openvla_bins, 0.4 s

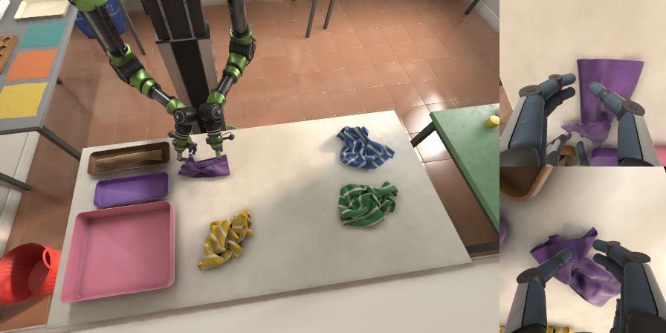R -298 -55 1153, 1 45 90, 52 -77 38, 30, tips 0 -24 146, 12 23 146, -12 23 146. L -149 -66 1156, 2 45 89, 14 88 -44, 20, tips 0 18 145, 12 -19 146, -12 -18 146. Base. Camera 1057, -1 -44 -90

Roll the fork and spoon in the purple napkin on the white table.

129 128 128 127 129 128 59 128 128 128 128 128 128 128 128 128 127 128 128 128 128 128 38 128 129 129 128 128 128 128 127 129 128 128 128
